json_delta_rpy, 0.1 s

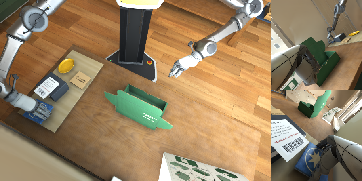R 683 -511 47, 1 3 -100, 39 92 3, 104, tips 8 -13 132, 25 110 135, 7 109 135, -11 111 131. L 502 186 161, 29 -40 -87, -50 71 -50, 0, tips 22 -47 87, 19 -51 134, 7 -47 81, -11 -43 71. Base. Camera 1034 -79 989, -46 8 -88, 0 100 9

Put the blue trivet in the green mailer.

{"right": {"position": {"x": 2.1, "y": -0.7, "z": 19.8}, "grip": 0.88}}
